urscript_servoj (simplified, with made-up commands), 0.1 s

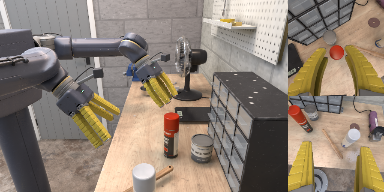R joints 99 42 -95 127 -149 85 49, 605 -119 252, 64 21 -74, 32 -95 0, 110. L joints 86 36 -79 109 -155 98 33, 696 137 243, 62 -9 -78, -15 -99 0, 48. Camera 878 -536 553, -35 85 -39, 93 37 -3
right: servoj([1.7263, 0.7281, -1.6643, 2.2113, -2.6029, 1.4781, 0.8605])
right: rq_move(1)
left: servoj([1.4950, 0.6286, -1.3702, 1.8985, -2.7028, 1.7147, 0.5814])
left: rq_move(143)

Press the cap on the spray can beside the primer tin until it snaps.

right: servoj([1.7266, 0.7277, -1.6646, 2.2114, -2.6035, 1.4791, 0.8607])
left: servoj([1.5176, 0.6689, -1.3729, 2.0135, -2.7137, 1.7716, 0.6210])
left: rq_move(85)
